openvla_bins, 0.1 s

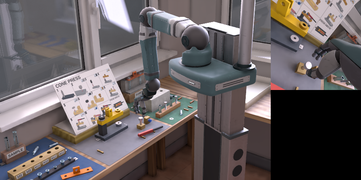R 29 131 2170, 5 92 39, -54 -31 79, 41, tips 15 19 124, 24 75 126, 7 75 126. Base. Camera 1070, -5 -92 -39

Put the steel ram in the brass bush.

128 129 129 128 128 128 109 128 128 128 128 128 128 128 128 128 128 128 128
